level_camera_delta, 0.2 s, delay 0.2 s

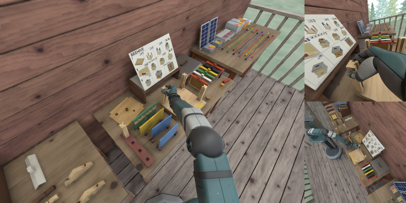R 85 695 631, -58 59 56, 69 0 73, 23, tips 18 30 124, 25 69 125, 5 67 124. Base. Head 70 53. Camera 873, 0 80 61, 100 0 0

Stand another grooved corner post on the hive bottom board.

R500514499500500500485t502531487i498484495m500485493
